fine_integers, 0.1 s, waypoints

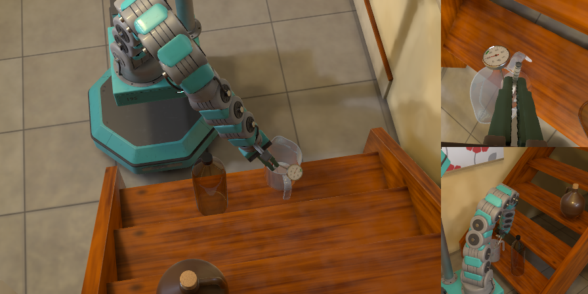R 438 338 29, 14 43 -89, 42 -84 -34, 5. Camera 1263 126 1812, -45 3 -89, 14 99 -3
43787,33763,2906,-26621,-5526,-3271,510

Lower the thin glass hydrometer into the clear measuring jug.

43365,34532,50,-26982,-5606,-3172,583
